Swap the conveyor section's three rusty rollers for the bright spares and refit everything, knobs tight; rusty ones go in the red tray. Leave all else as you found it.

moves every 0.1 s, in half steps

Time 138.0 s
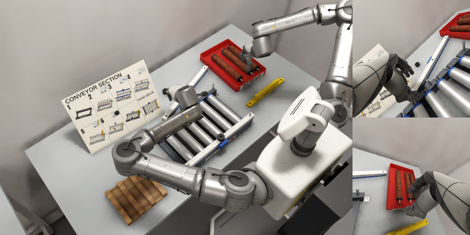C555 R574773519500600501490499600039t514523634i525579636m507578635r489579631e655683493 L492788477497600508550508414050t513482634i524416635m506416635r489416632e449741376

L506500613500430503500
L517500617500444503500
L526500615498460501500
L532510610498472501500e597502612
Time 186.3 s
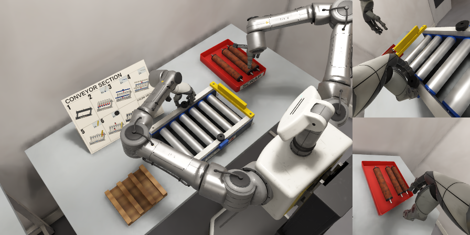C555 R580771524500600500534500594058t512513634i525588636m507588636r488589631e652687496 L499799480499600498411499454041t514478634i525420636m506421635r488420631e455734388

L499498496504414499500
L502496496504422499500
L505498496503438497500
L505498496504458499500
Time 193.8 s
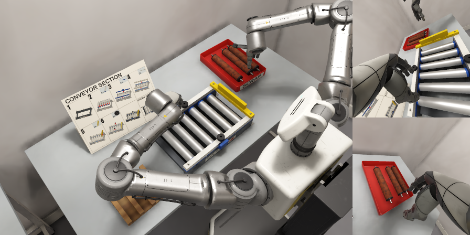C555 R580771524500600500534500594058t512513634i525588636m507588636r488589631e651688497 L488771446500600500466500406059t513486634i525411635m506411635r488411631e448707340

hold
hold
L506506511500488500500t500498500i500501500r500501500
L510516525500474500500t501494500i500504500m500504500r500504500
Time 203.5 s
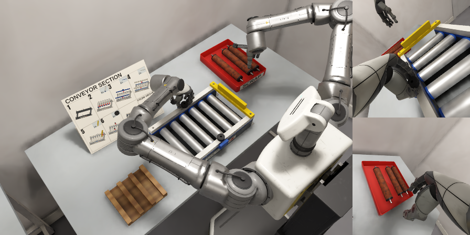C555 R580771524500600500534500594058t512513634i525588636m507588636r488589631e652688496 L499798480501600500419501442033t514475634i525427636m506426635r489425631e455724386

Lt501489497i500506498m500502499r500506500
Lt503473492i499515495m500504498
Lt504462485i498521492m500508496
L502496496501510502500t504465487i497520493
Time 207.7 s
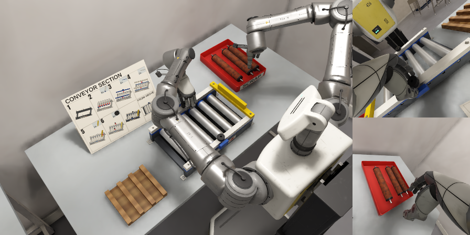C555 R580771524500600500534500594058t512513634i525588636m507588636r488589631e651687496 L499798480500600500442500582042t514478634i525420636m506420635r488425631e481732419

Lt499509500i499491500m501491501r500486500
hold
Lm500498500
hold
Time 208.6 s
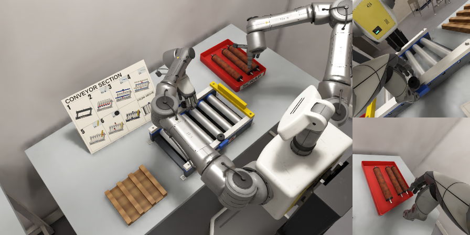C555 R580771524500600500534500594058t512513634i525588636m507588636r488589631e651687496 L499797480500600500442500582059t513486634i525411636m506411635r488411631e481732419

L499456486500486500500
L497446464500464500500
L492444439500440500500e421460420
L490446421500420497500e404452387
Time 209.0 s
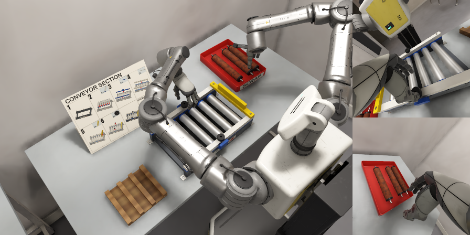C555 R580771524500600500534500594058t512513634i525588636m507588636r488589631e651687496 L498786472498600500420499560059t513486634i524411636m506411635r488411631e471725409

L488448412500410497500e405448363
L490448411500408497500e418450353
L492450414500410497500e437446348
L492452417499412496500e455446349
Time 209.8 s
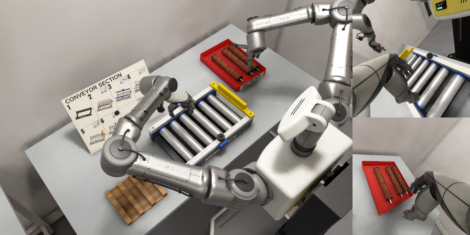C555 R580771524500600500534500594058t512513634i525588636m507588636r488589631e651687496 L495771445500600500406500466059t513486634i524411636m506411635r488411631e450704358

hold
hold
L502498496
hold
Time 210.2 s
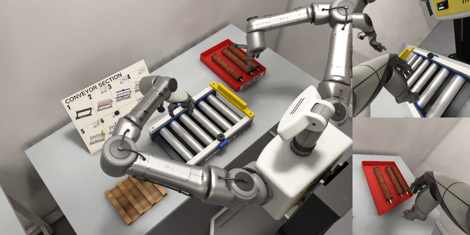C555 R580771524500600500534500594058t512513634i525588636m507588636r488589631e651687496 L495771446500600500406500465059t513486634i524411636m506411635r488411631e450704357

hold
hold
hold
hold
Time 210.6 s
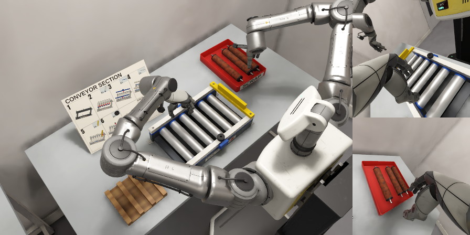C555 R580771524500600500534500594058t512513634i525588636m507588636r488589631e651687496 L495771446500600500406500465059t513486634i524411636m506411635r488411631e450704357

hold
hold
hold
hold
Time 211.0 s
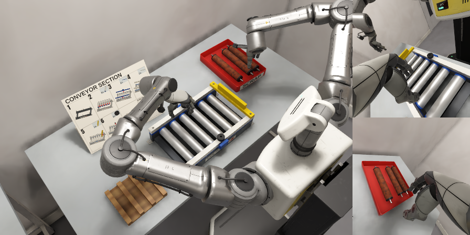C555 R580771524500600500534500594058t512513634i525588636m507588636r488589631e651687496 L495771446500600500406500465059t513486634i524411636m506411635r488411631e450704357

done
